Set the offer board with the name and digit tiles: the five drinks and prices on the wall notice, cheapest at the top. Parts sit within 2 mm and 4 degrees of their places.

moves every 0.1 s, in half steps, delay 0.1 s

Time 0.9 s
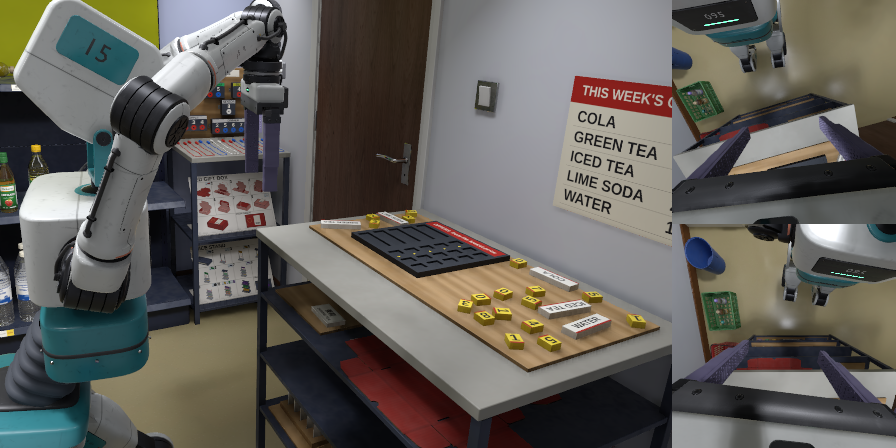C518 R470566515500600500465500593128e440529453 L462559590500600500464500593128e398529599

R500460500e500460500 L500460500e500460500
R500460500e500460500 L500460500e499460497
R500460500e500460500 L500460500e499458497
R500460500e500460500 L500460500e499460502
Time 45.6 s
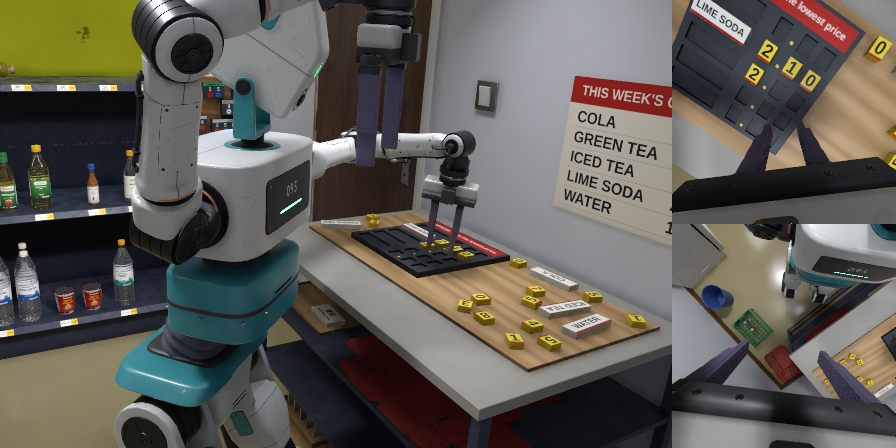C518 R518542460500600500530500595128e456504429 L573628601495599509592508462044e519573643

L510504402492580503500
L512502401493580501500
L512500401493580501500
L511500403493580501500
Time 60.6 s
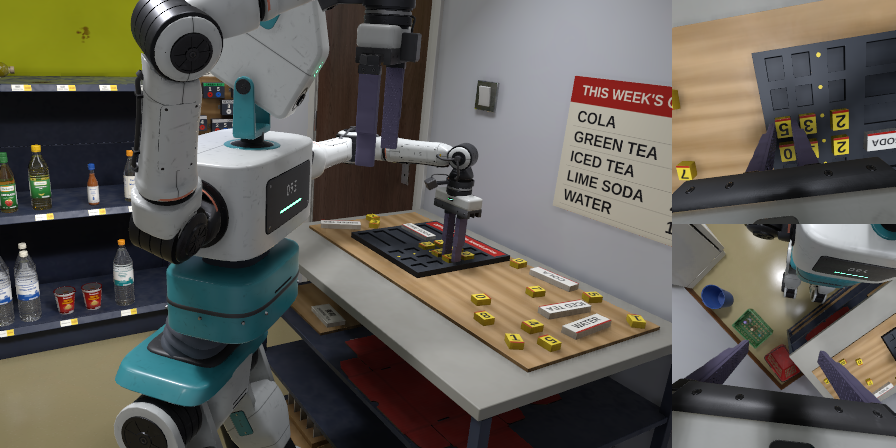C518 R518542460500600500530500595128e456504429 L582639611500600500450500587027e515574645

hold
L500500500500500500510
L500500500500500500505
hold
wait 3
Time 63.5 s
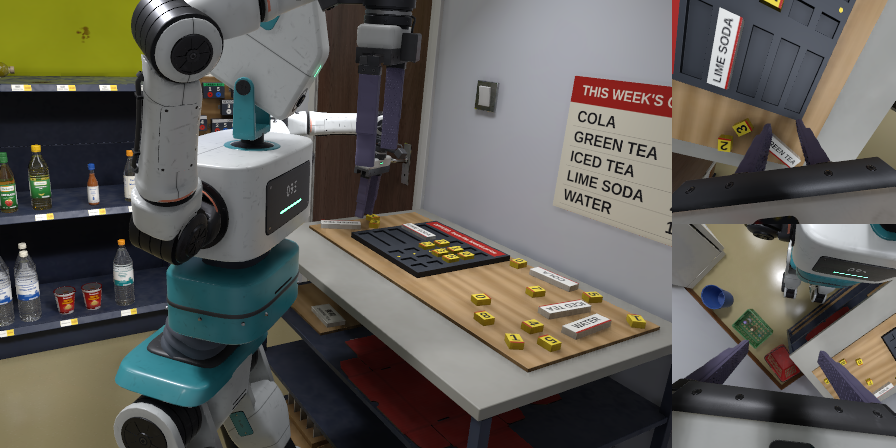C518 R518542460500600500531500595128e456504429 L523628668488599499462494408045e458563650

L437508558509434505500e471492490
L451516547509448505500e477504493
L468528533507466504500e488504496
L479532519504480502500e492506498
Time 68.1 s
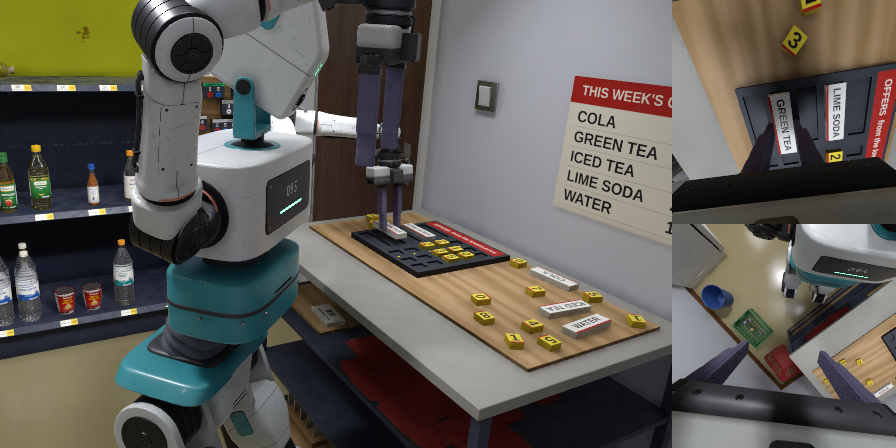C518 R518542460500600500530500595128e456504429 L546633650507599487587500549035e466561651

hold
L503508499
L503516499
L501518498
L500516500
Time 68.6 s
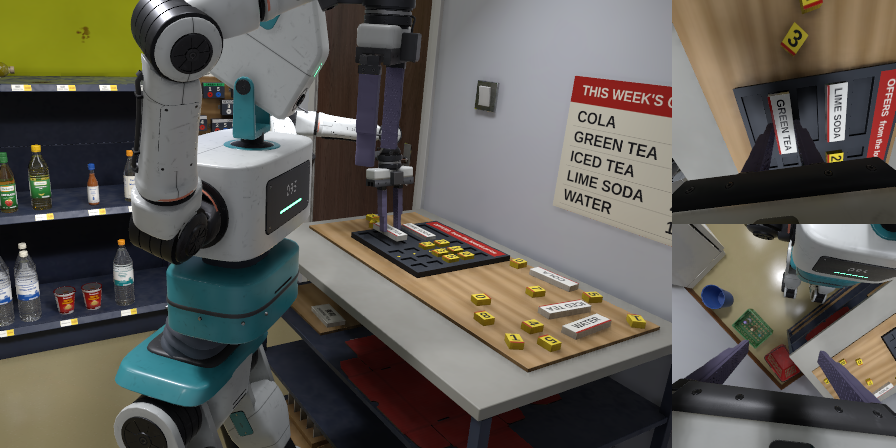C518 R518542460500600500530500595128e456504429 L546635650507599487587500549035e466561651

L500514500
L500512500
L500508500
hold
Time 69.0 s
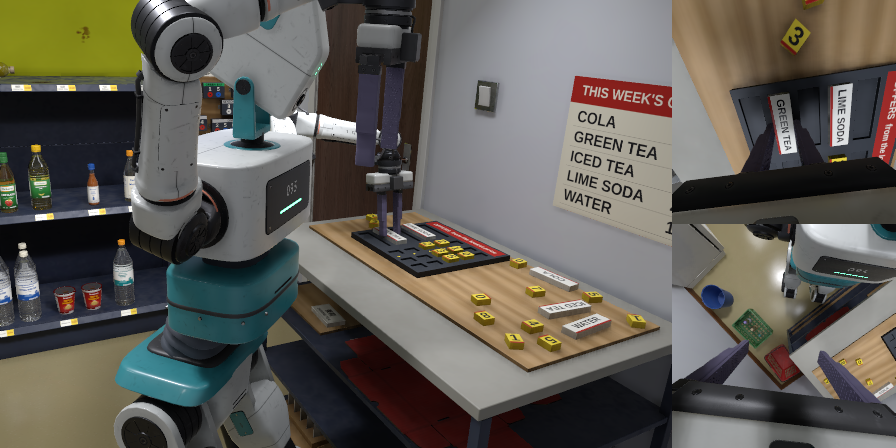C518 R518542460500600500530500595128e456504429 L546638649507599487587500549035e467562651

hold
L500502500500500500510
L500502500500500500505
hold
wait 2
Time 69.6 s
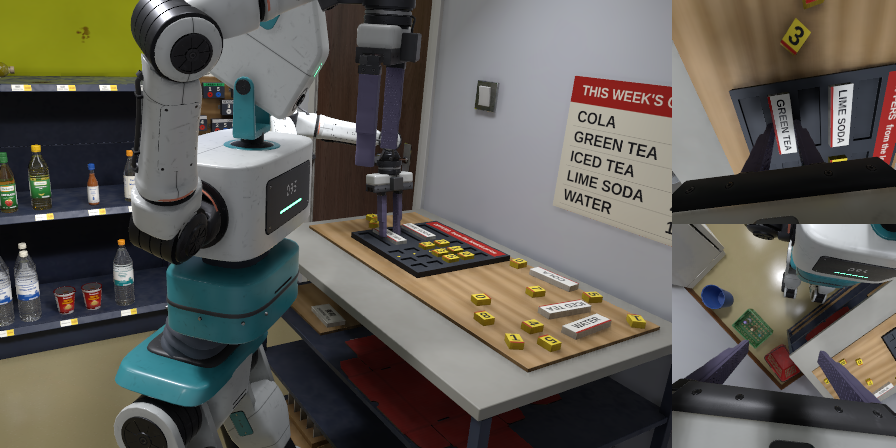C518 R518542460500600500530500595128e456504429 L546638649507599487587500549039e467561651

hold
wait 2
L500484500
L499468502
L496464516502498501500e494502499
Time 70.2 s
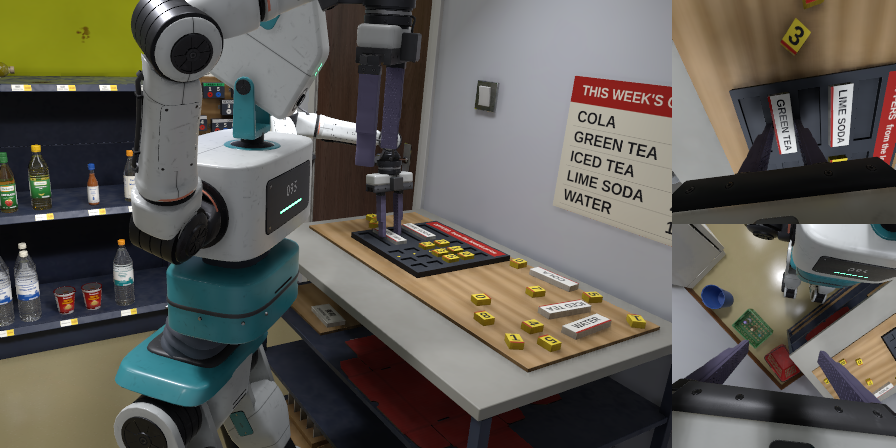C518 R518542460500600500530500595128e456504429 L546636649507599487587500549040e466561651

L493468537504496502500
L491474563504494505500
L484480584504494505500
L481490600506492505500
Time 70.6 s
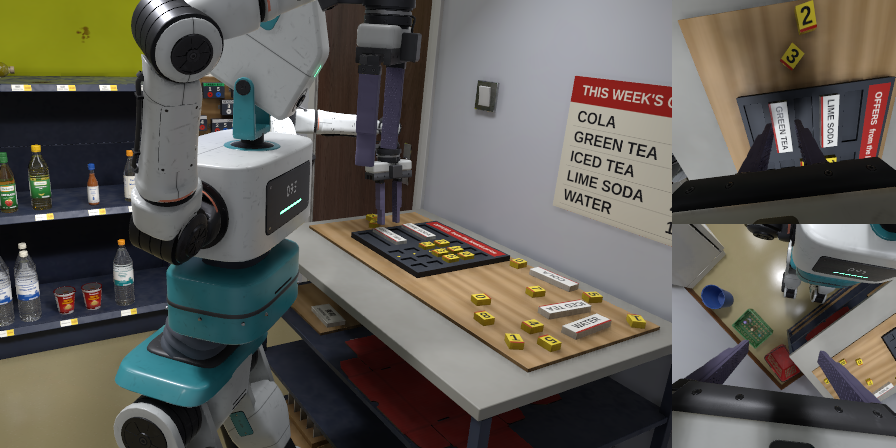C518 R518542460500600500530500595128e456504429 L545630657506599489586500551040e466561651

L480498611509490505500e521500504
L480502615511490505500e527504505
L479504613511490505500e530510506
L481510598509492505500e533508506
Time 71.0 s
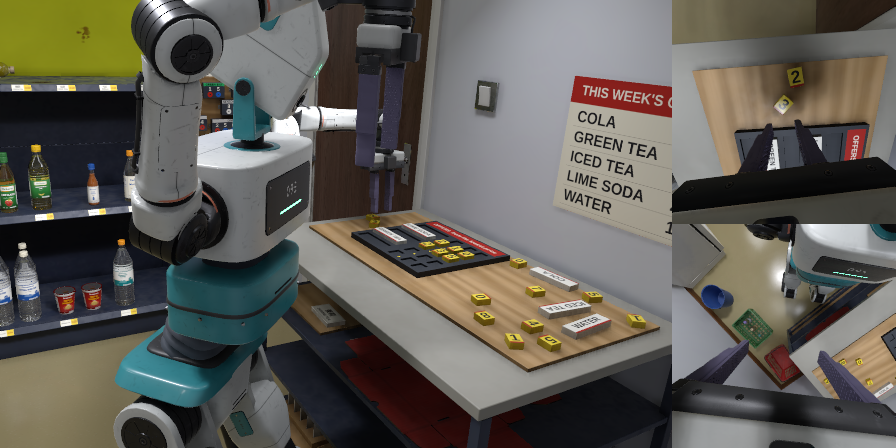C518 R518542460500600500530500595128e456504429 L540629683502600495582501558040e472561652

L486518580507494504500e532506503
L490528555507496504500e524506501
L494532533506496501500e513508502
L499522515
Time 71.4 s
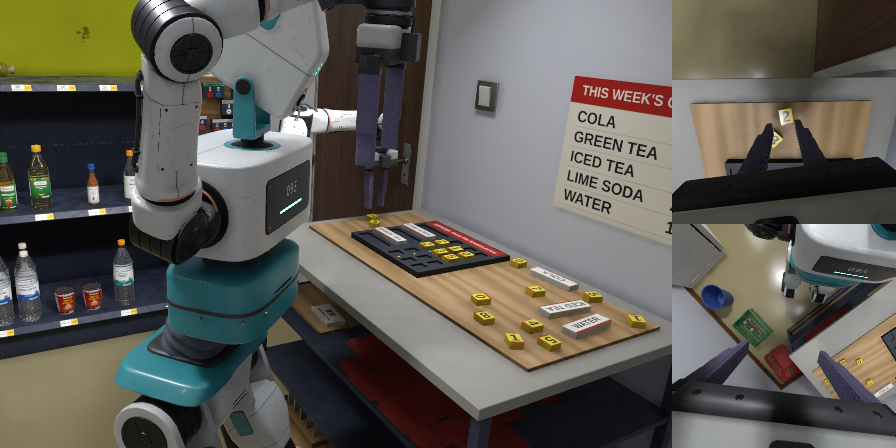C518 R518542460500600500531500595128e456504430 L537633698500600499579501561040e478563653

L500506504
hold
hold
L503512499
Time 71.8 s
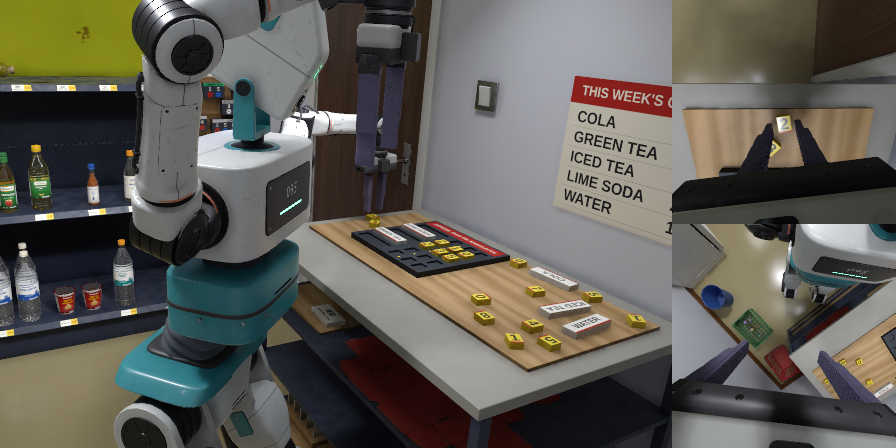C518 R518542460500600500530500595128e456504430 L537635700500600500579500562040e478563653

L503524499
L503528499
L500524500499500502460
L500514500
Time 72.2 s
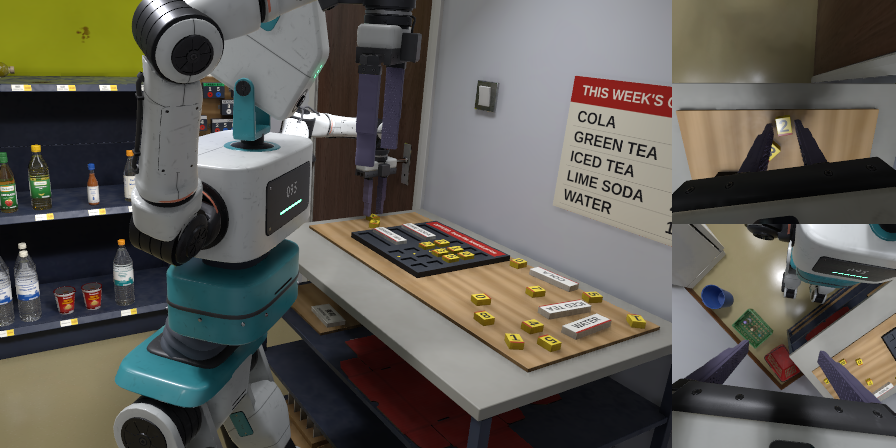C518 R518542460500600500530500595128e456504430 L537640700500600500579500562040e479564653

L501506498
hold
L500500500
hold
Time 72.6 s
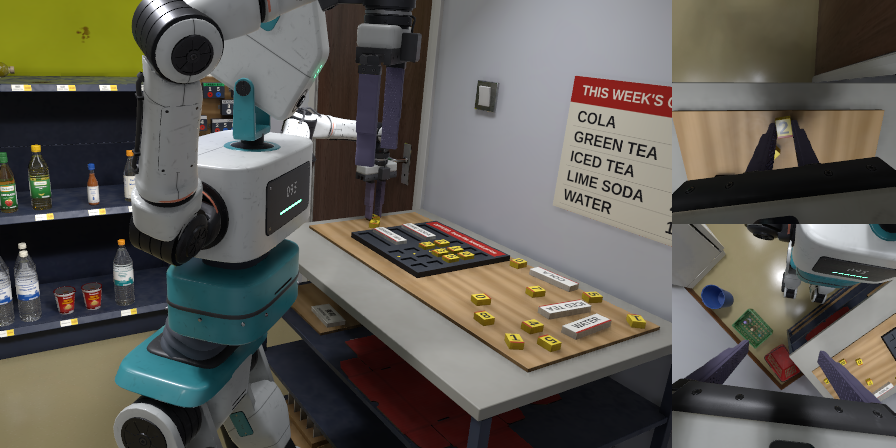C518 R518542460500600500530500595128e456504430 L537641699500600500579500562027e479564653

hold
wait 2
L500480500
L501462498500502500500
L504454484500512500500
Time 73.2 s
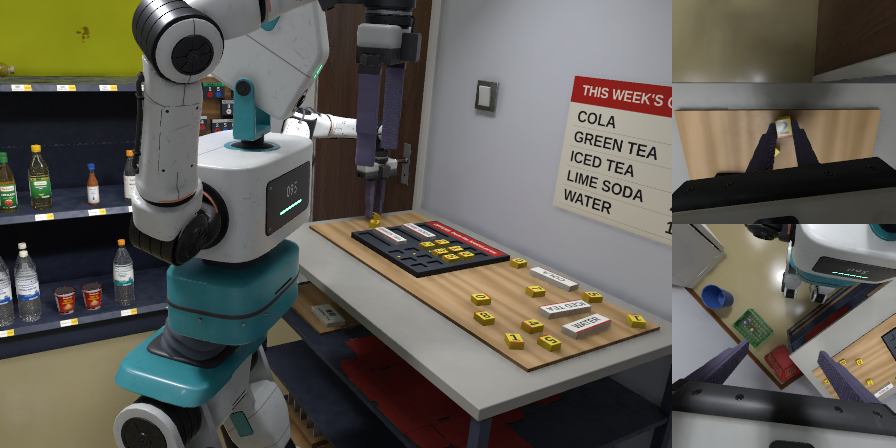C518 R518542460500600500530500595128e456504430 L537638699500600500579500562027e479564653

L509458464500524500500
L517466441500540500500e474496498
L526476419500554500500
L532488402500566500500
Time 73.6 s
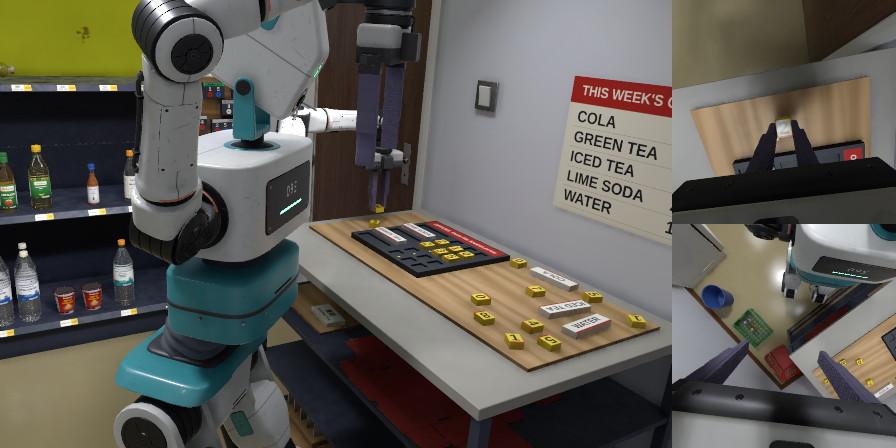C518 R518542460500600500530500595128e456504429 L541629687500600501593500536027e474561652

L533498391497572501500
L534500389497574501500
L534500389497576501500e508508502
L535500388497576501500e519510503
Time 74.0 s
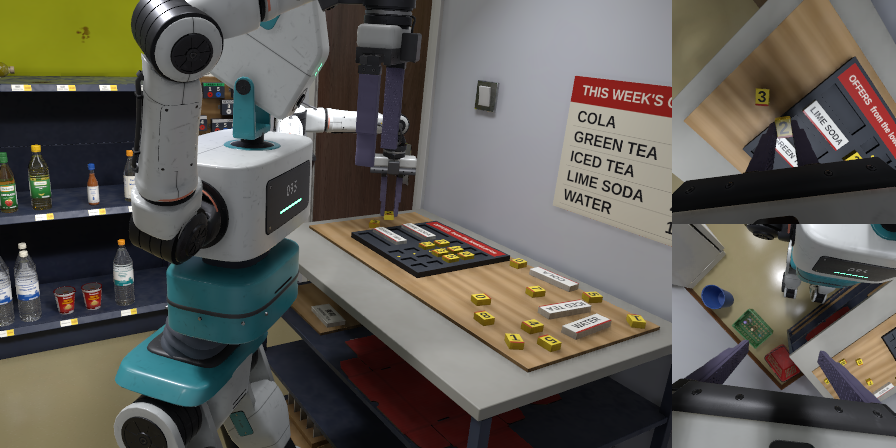C518 R518542460500600500530500595128e456504429 L547629666500600501599500488027e473561652

L535500388498574499500e528510503
L535502388500574500500e541514503
L533502391499574502500e546518503
L530506405497564501500
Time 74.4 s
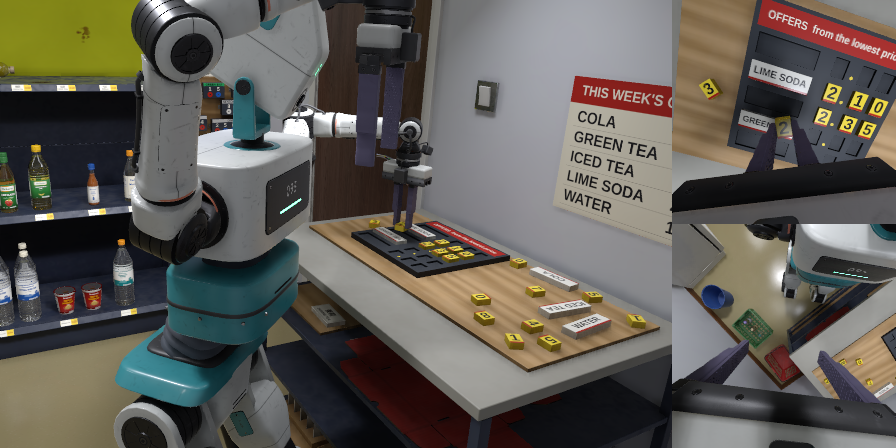C518 R518542460500600500531500595128e456504429 L555629639500600501573501431027e482564653

L523512424497550501500
L515518449498534499500
L508522471498520499500
L505514487498510499500
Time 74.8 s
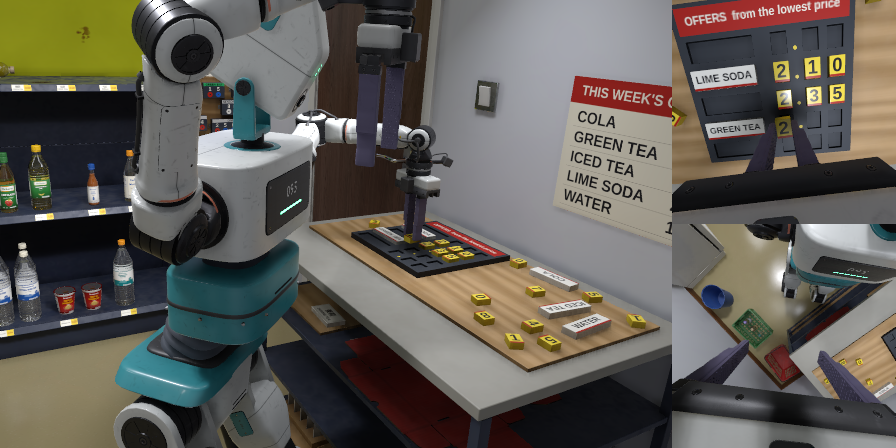C518 R518542460500600500530500595128e456504430 L559633627500600500550500414027e488566653

hold
L500500500
hold
L500502500
L497508501
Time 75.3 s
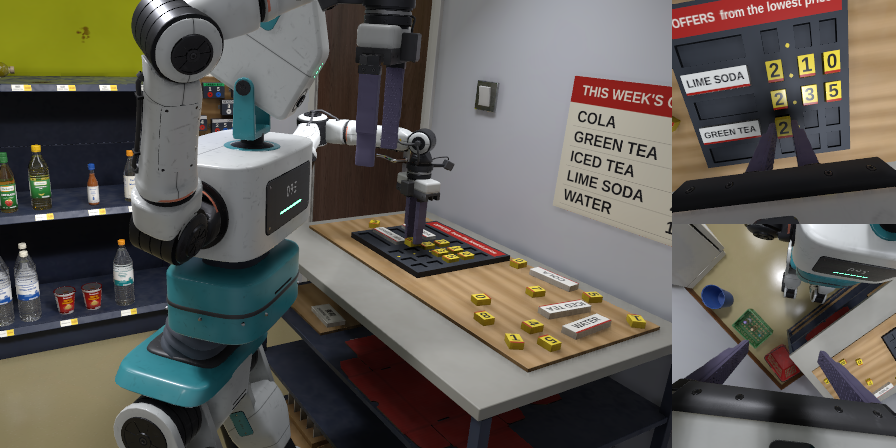C518 R518542460500600500530500595128e456504430 L559633626500600500549500413027e488566653

L497516501502498501500
L497518501
L500518500
L500514500
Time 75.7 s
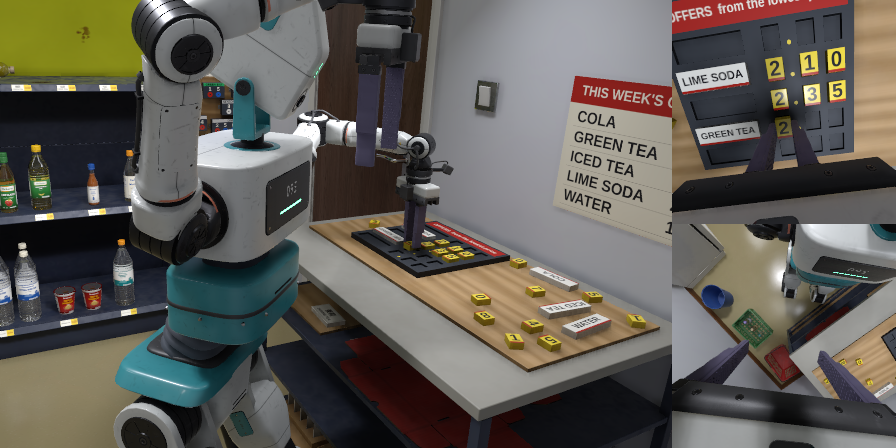C518 R518542460500600500530500595128e456504430 L559637627500600501550501413027e488566653

L500512500
L500508500
hold
hold
L500502500500500500510
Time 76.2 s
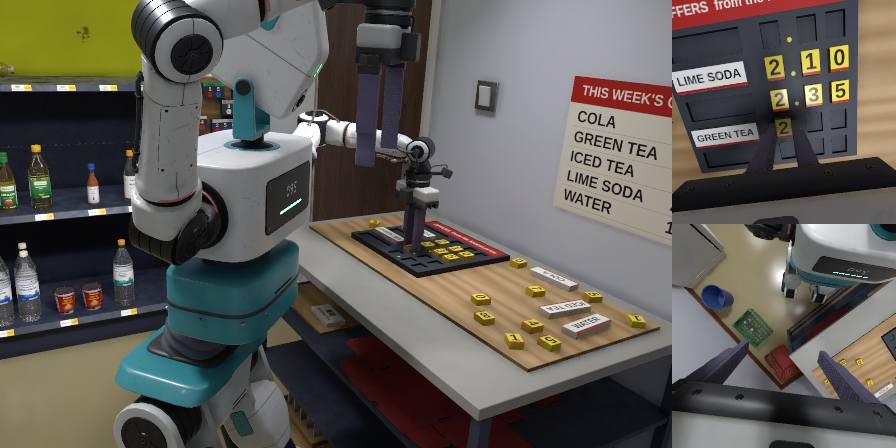C518 R518542460500600500530500595128e456504430 L559638627500600500550500413027e488566653

L500502500500500500505
hold
hold
hold
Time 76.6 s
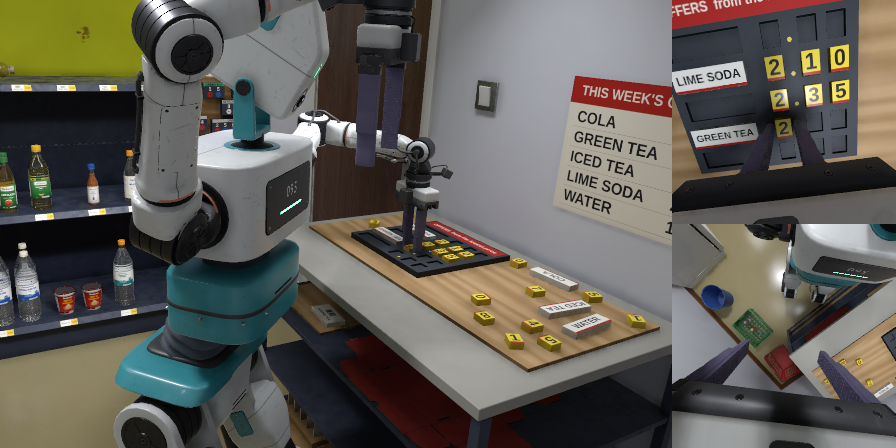C518 R518542460500600500530500595128e456504430 L559639627500600500550500413033e488566653

hold
hold
hold
L500484500
L501468498500502500505
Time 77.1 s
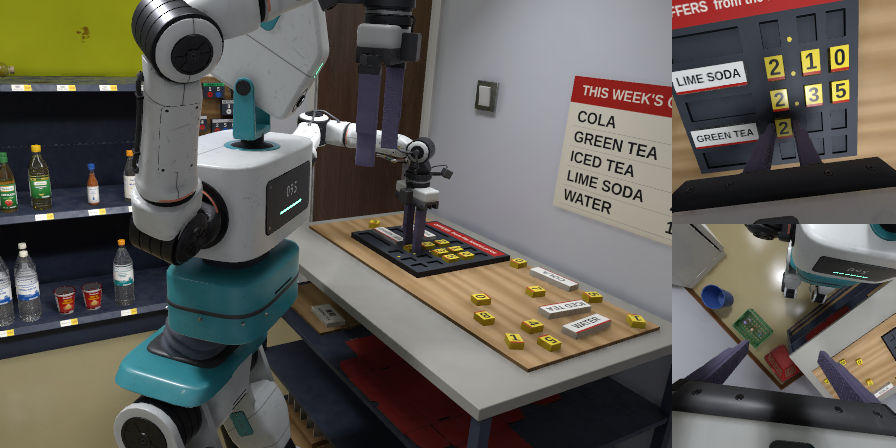C518 R518542460500600500530500595128e456504430 L559638627500600500550500413032e488566653

L505464482500510500500
L511466461500520500500
L520474434500532500500
L527482411500546500500
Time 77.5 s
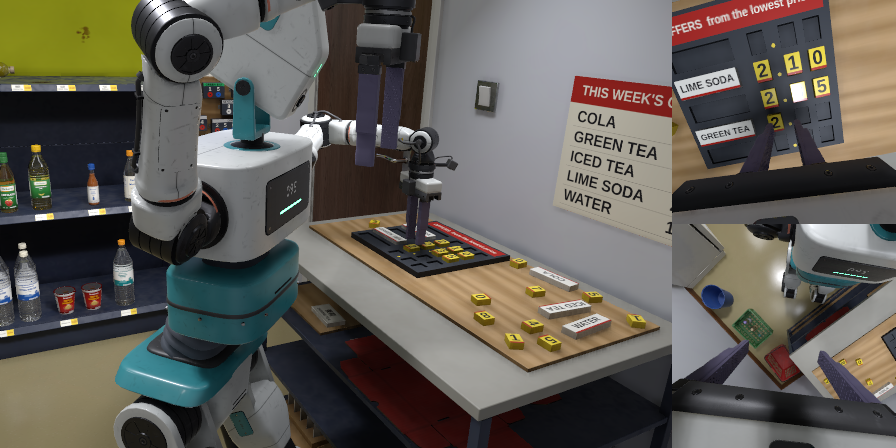C518 R518542460500600500530500595128e456504430 L561630618500600500537500407037e494568652

L532490393500556500500
L535496383500560500500
L537500380500562500500
L538502378499562502500e607530444
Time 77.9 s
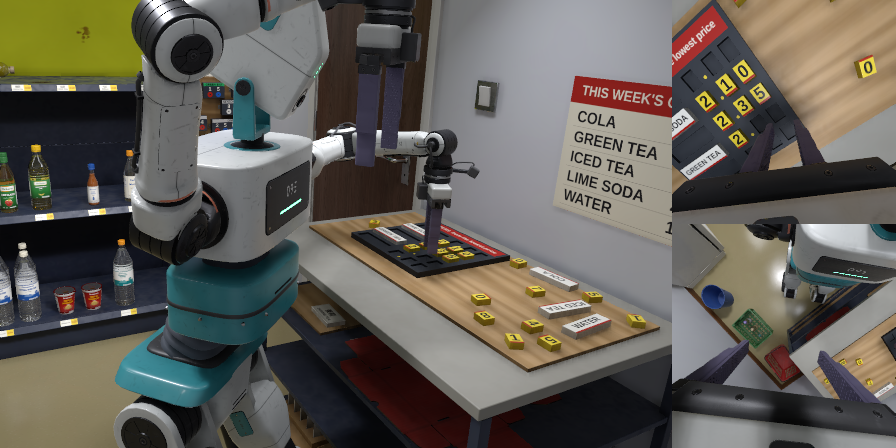C518 R518542460500600500530500595128e456504430 L568629594500600501493501400037e515576645

L538500378499562502500
L537500380498562499500
L535502379498562499500
L535500379498562499500
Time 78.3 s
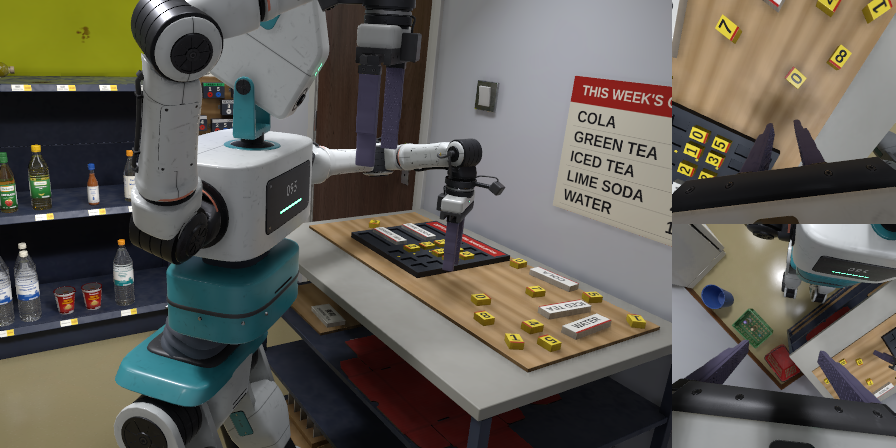C518 R518542460500600500530500595128e456504429 L576629568500600500448500415037e537581628

L536500377498564499500e574494403
L536502381499562497500e562482404
L530506396499552497500
L525516416498542499500
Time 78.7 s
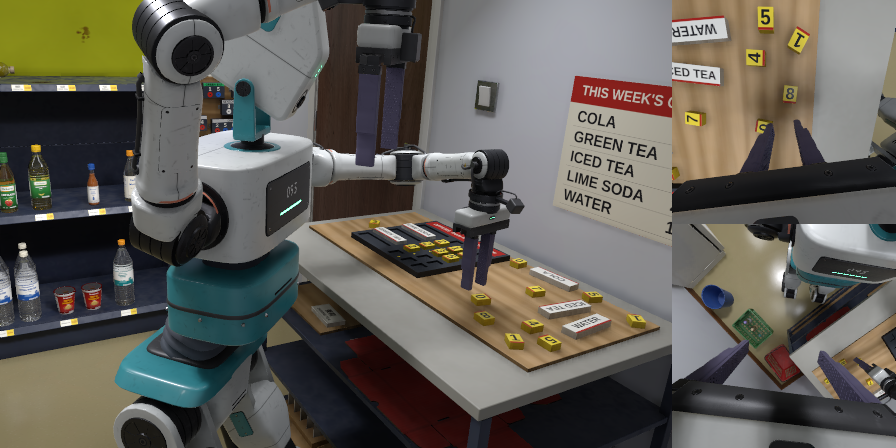C518 R518542460500600500530500595128e456505430 L583629545500600501418500442037e548580612

L517528444498530499500
L510532467498518499500
L505520487
L502506496
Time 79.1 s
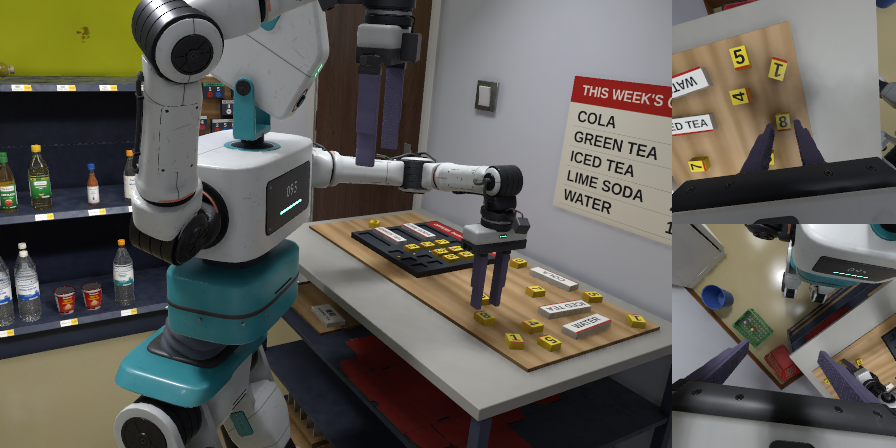C518 R518542460500600500530500595128e456504430 L586635534500600500409500459037e553581600

hold
hold
L500512500500502500500
L502524501500504500500
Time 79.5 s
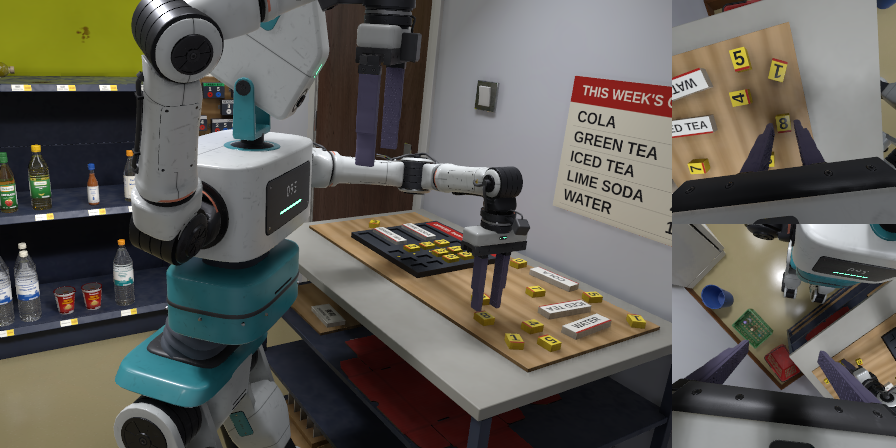C518 R518542460500600500530500595128e456504430 L586636534500600500408500460037e553582600

L501528503500504500500
L501524503500502500463
L500514500
L500506500
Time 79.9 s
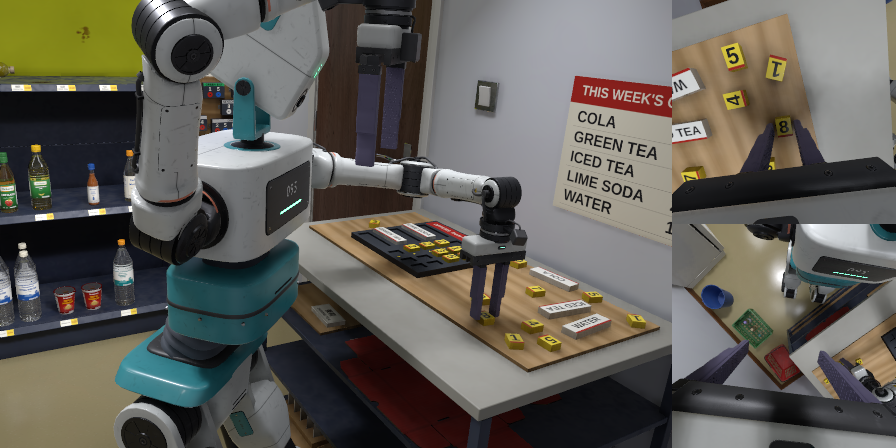C518 R518542460500600500530500595128e456504430 L586641534500600500408500461027e553584601

hold
hold
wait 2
L500482500
L499464502500498500500
